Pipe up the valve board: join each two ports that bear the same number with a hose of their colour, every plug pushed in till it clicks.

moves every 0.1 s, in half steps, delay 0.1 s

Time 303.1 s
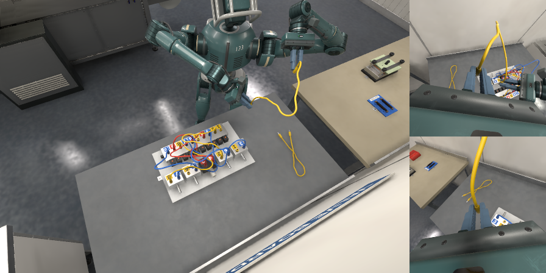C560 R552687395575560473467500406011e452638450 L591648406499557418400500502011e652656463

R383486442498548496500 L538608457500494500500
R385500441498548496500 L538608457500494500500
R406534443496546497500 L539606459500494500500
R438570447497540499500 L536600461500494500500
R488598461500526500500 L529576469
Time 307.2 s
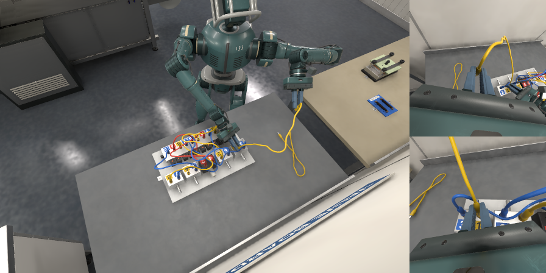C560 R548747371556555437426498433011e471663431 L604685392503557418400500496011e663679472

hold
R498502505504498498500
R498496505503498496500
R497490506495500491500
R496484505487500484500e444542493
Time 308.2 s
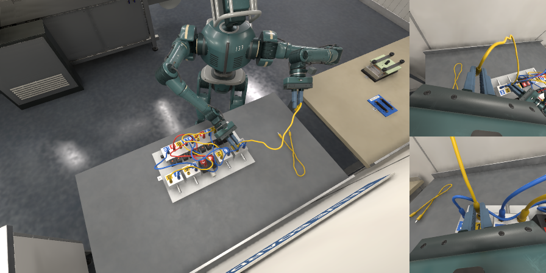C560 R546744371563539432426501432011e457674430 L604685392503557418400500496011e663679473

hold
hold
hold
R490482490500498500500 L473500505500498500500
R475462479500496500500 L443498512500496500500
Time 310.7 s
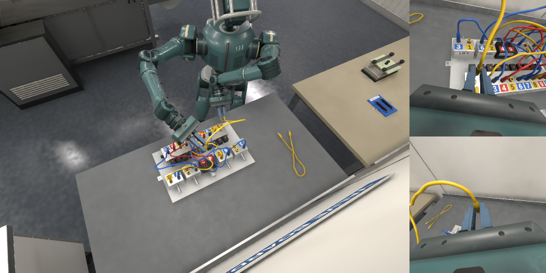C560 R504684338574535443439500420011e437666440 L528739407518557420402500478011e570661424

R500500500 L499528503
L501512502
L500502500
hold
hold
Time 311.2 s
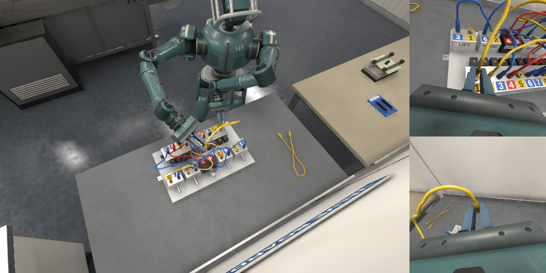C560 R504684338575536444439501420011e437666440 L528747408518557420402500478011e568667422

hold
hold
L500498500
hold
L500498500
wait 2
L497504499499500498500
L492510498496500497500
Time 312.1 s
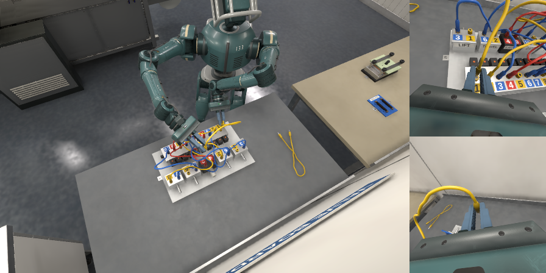C560 R504684338575536444439501420011e437666440 L528746408518557420402500478011e567667422

L493514499
L497514499
L502514499
L500518500
L500524500502500499500
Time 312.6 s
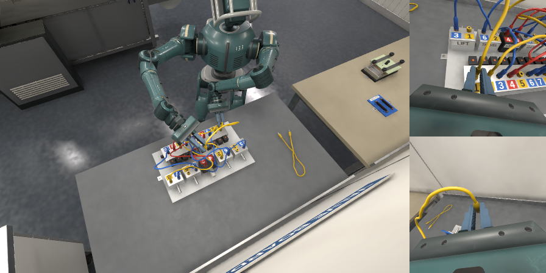C560 R504684338575536444439501420011e437666440 L527749407518556419402501478011e565669422

L500528500e502530492
L500534500505500502500e512538489
L502538499508500502500e512534489
L502542499e511530492
L502540499
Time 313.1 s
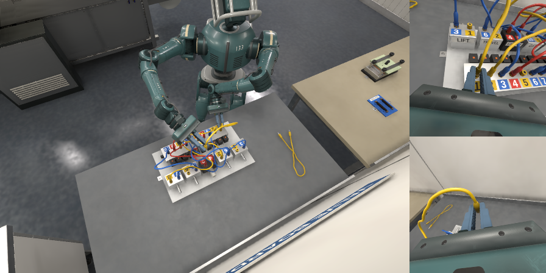C560 R504684339575536444439501420011e437666440 L527753407519555418403500478011e565676421

L502542499512502501500
L502544499
L502534499
L500518500512502501500
L500506500
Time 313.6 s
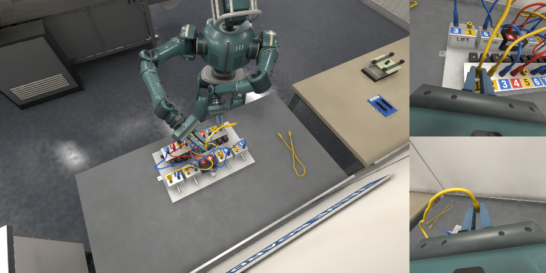C560 R504684339575535444439501420011e437667440 L527754407519553417402500478011e565677421

L501494502507502501500
L501492502
L501490502
hold
hold
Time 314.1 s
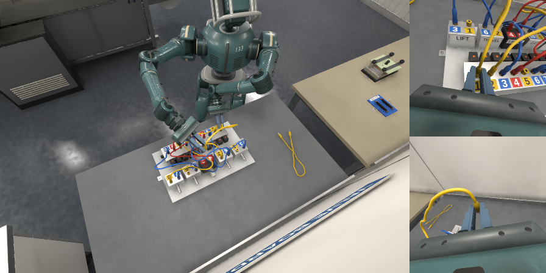C560 R504684338575536444439501420011e437667440 L527754407518557420402501479011e567676420

L501490502497498499500
hold
L501490502497498499512
R505498518 L501492502
R511496542498500501500 L499498503
R519496574499500503500 L498498508
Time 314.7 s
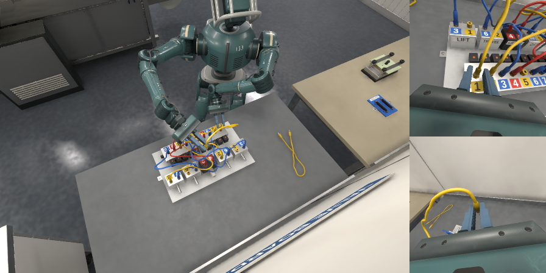C560 R505684342574536443439500421011e435665442 L527753407518556419402501478023e567675421

R528494603 L496488518498500501500
R535496622e454438567 L494472528501500502500
R542504625e470434566 L494456531506500503500
R549532605503500501500e490450544 L495436525514500504500
R558566578 L500418516520502503500
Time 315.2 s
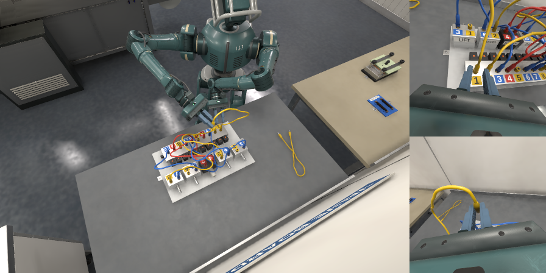C560 R514685370574536443439500421011e425651458 L525744413517560422402499478023e568670421

R561592542 L507400512524504503500
R561608513 L516388512525508505500
R557612497 L523382513523512506500e598432518
R554612491 L526380515522514504500
R553610490 L531378515520514503500
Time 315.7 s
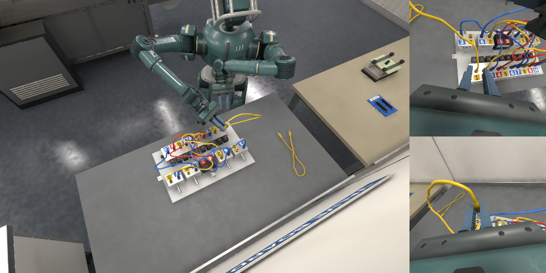C560 R528709375574536443439500421011e432655449 L529718417510575434401500485023e586656423

R553608490 L534380513519516501500
R552606491 L546386501511520499500
R552606491 L560392486502526499500
R546588489 L579412465487532500500
R540560486 L594436447471536502500
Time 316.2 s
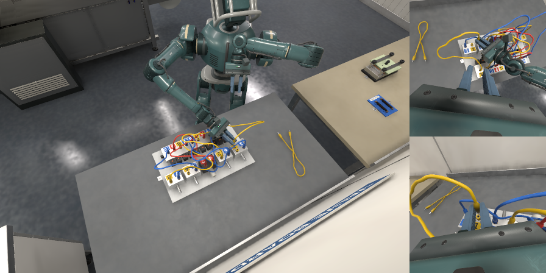C560 R543738372574536443439500421011e446677433 L543686416495579439400499507023e619649433

R527534488 L599456436460538506500
R516514492 L600468433457538509500
L598474432456536512500e643606612
L594476434459534513500
L577480450465528512500
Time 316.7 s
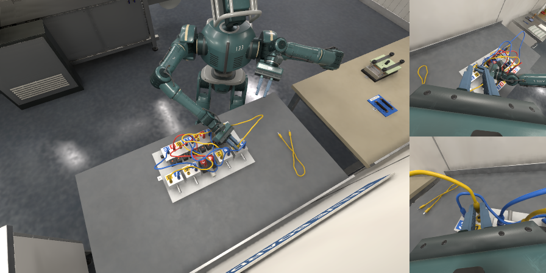C560 R547742370574536443439500421011e450681431 L568677399465552422408499540023e656673457

L555484466476520510500
L530490480488512507500
hold
hold
L500500500
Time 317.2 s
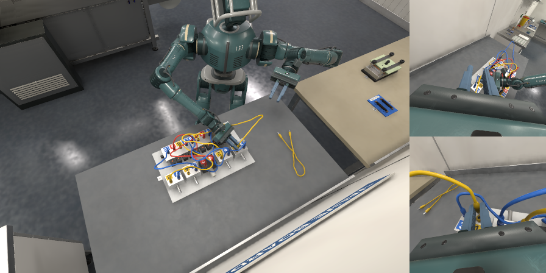C560 R547743370574536443439500421011e450681431 L576675394455541421413500549023e662680469

hold
R503506501501500502500
R505514504499500503500
R506518506
R503516505
R500510500
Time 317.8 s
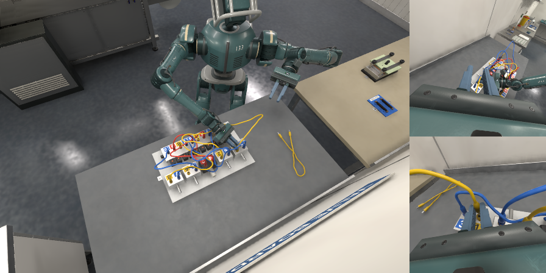C560 R547745371573537443439499421011e451682431 L576675394455541421413500549023e662680469

R500510500
R500512500
R500512500
R500514500
R500516500
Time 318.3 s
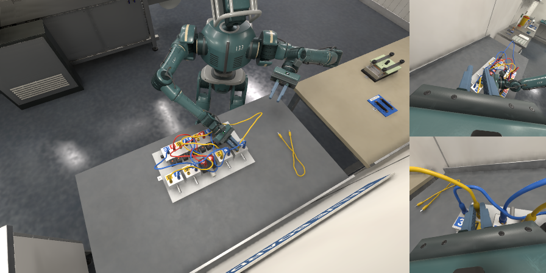C560 R547747371574537443439499421011e451684430 L576675394455541421413500549023e662680469

R500516500
hold
hold
R500522500502500504500
R500526500
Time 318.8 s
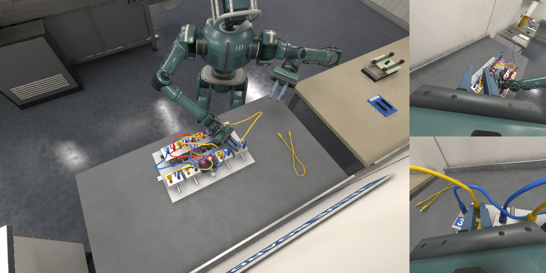C560 R547747371574536443439499421011e451685431 L576675395455541421413500549023e662680469

R499530498504502503500
R499528498504502503500
R499532498
L500502496500500500500
R499522498
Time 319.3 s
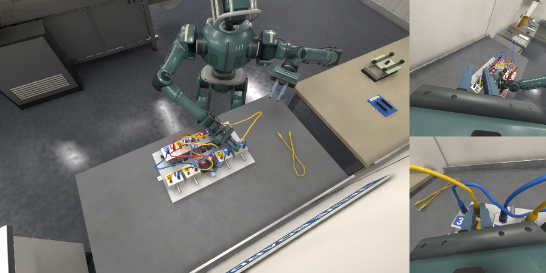C560 R547748371574536443439498421011e451686430 L575675395455541421413500549023e662680469

R500512500503500501500
R500506500
R500504500
hold
hold
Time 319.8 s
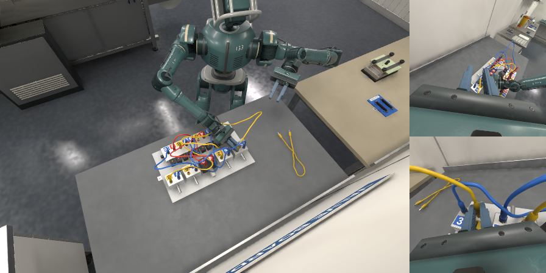C560 R547748371574537443440499420011e451685430 L576675394455541421413500549023e662680469

R500502500500502500510
R498502501500502500507
hold
hold
R500496500
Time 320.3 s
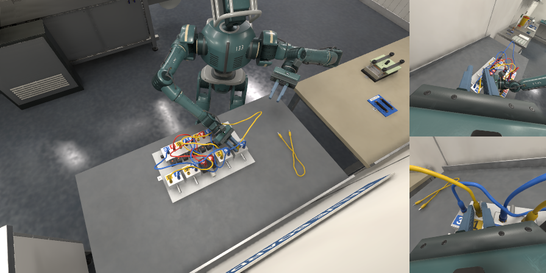C560 R547749372573538443439498421018e452684430 L576675394455541421413500549023e662680469

R502488499501500497500
R502480499
R500478500
R500478500
R500476500
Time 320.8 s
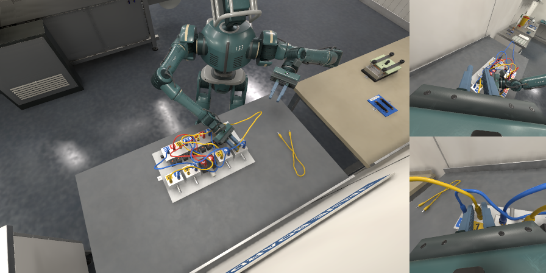C560 R547745372573537443439500421018e451682431 L576675394455541421413500549023e662680469

R500482500
R500492500
hold
hold
hold
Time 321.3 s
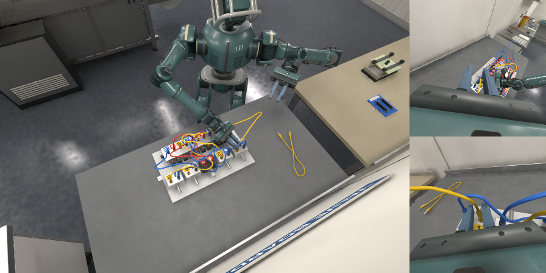C560 R547742371573537443439500421018e451679431 L576675394455541421413500549023e662680469

R500500500500500500482
hold
R498500501
hold
hold
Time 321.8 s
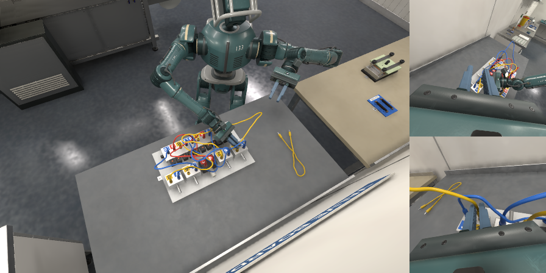C560 R547741371574537443439499421008e451679431 L576675394455541421413500549023e662680469

hold
R500504500
R500514500503500501500
R500524500504500503500
R502534499505500504500
R502546499
R501560502
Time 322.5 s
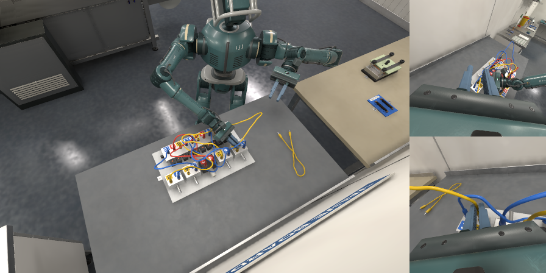C560 R548741371574536442439499421007e451681431 L575675395455541421413500549023e662680469

R497568504
R497558504
R497542504e522478495
R499518503511498508500e519466497
R499504503506498503500e503482501
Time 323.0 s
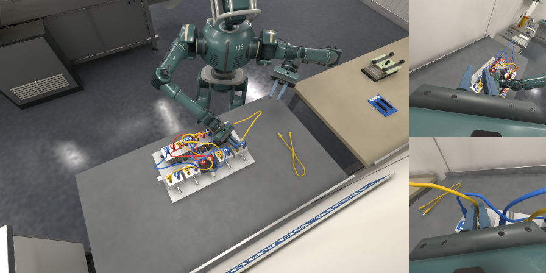C560 R548743371574534442439499421007e451682431 L575675395455541421413500549023e662681469

R497502504
R499500503
R499500503501500502500
hold
hold
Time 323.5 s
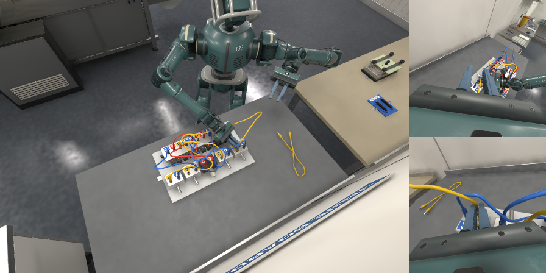C560 R548743371574537443439500421007e451680431 L576675394455541421413500549023e662680469

R499502503500500500516
hold
hold
hold
hold
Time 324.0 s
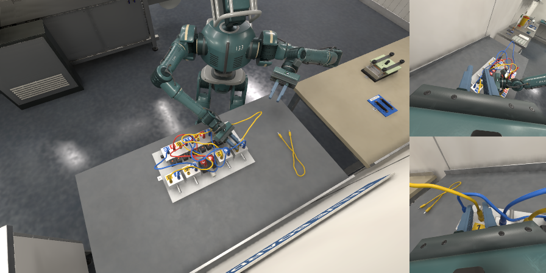C560 R547743372574537443439500421023e451680431 L575675394455541421413500549023e662680469

hold
hold
L518518483507494496497
L538538466514488492500
L561562445526480489500
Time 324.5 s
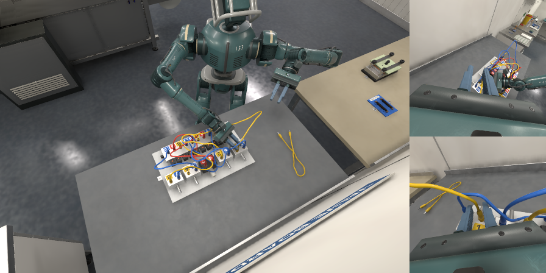C560 R547743372574537443439500421023e451679431 L579678391459546421411500546020e662681469

L578576434533472485500
L584584428535470486500
L586586427536470487500
L587584429540470490500e480492458
L585582430541468492500
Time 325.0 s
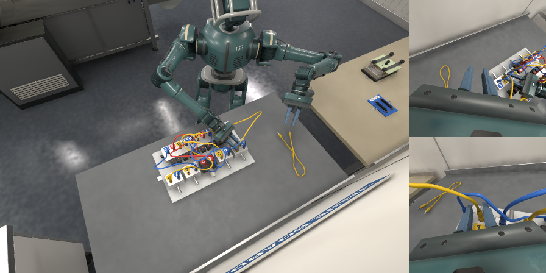C560 R547743372574537443439500421023e451679431 L601700373485573434402499522020e659681461

L583580431537468494500
L581584432538470495500
L581586434539470497500
L574588438538470500500
L563598448535474502500
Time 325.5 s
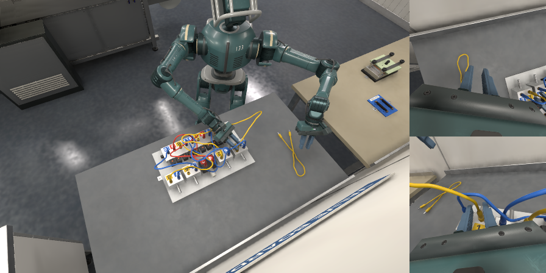C560 R547743372574537443439500421023e451679431 L622721356502592462400500494020e649682445

L547608461529478503500
L530616475522482504500
L514614488517488502500
L504596495510492502500
L500572500505494502500
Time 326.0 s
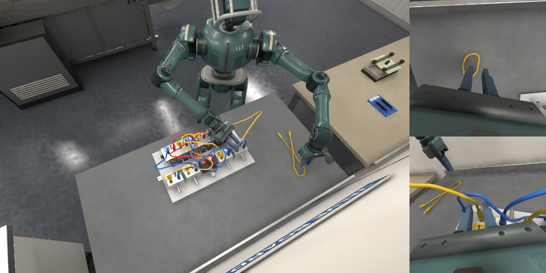C560 R547743372574537443439500421023e451679431 L629749350504598482402500480020e639691434

L500542500503496501500
L500520500
hold
hold
hold
L497516499
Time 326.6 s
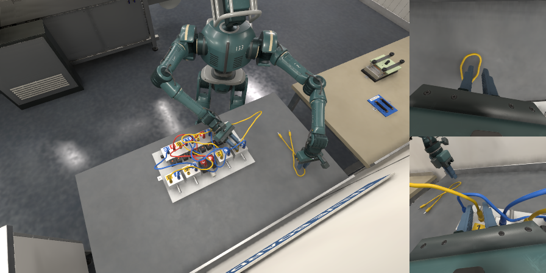C560 R547743372574537443439500421023e451680431 L629755350504598483402500479020e637693433

L492532498
L489544497
L491544496
L495544498
L498538501
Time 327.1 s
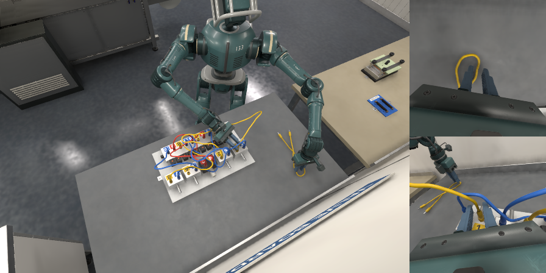C560 R547743372574537443439500421023e451680431 L627763349504598483402500479020e635696432

L498528501
L500516500
L500508500
hold
hold
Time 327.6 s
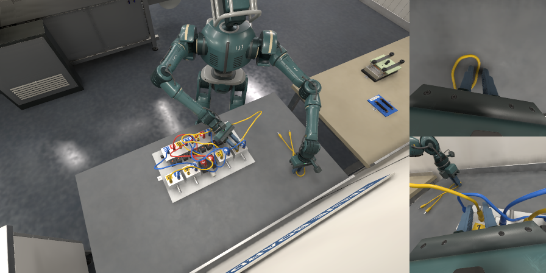C560 R547743372574537443439500421023e451680431 L627768349504598483402500479020e634699432

L500506500
L500502500
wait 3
R500500500501500502509 L500502500500500500480
hold
R500500500500500500500
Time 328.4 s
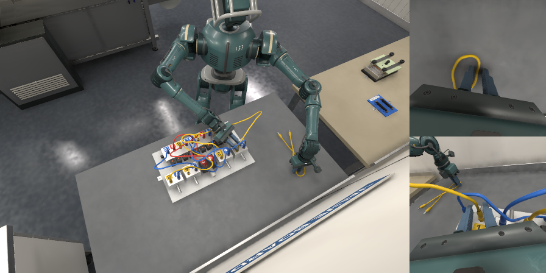C560 R547743372573537443439500421027e452679431 L627768349504598483402500479020e634699432

hold
hold
hold
L497494499
L497478499
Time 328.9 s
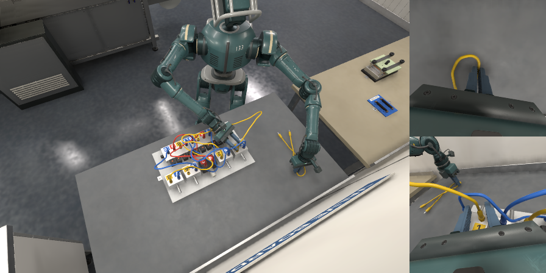C560 R547743372574537443439499421031e452679431 L627768350504598483402500479005e635699432

L498456501498500501500e514472509
L497438506493500499500
R493498504 L493428513487500498500
R485494510 L488424520482498496500
R474484519501500502500 L486422525479498495500
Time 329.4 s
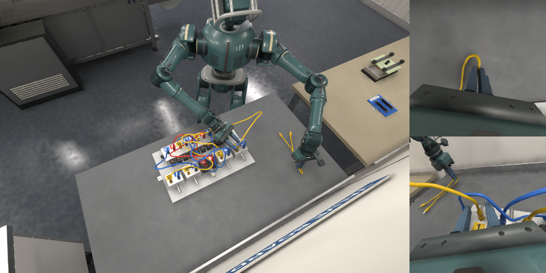C560 R547743372573537443439500421031e451679431 L626755351505597476402500479005e640693435

R461472525505500504500 L484420529477498494500
R452456525506500508500 L484416529474500494500
R449440523509500513500 L482412530472500494500
R448424521513500516500 L480410531472498494500
R444410518514500518500 L479406534471498493500
